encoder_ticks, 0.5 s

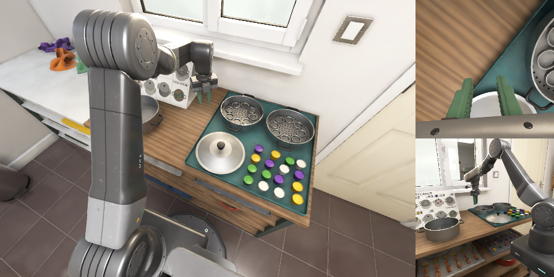R joints 81 49 58 0 73 -28, 88 -626 932, 0 0 -100, -80 -60 0, 30. Torso joints 414. Base. Camera -144 -72 1446, 21 -55 -81, -93 -36 0
2975,2609,2710,2048,2875,1724,30,414,0,0,2048

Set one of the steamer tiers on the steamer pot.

3037,2735,2555,2048,2900,1868,30,414,0,0,2048
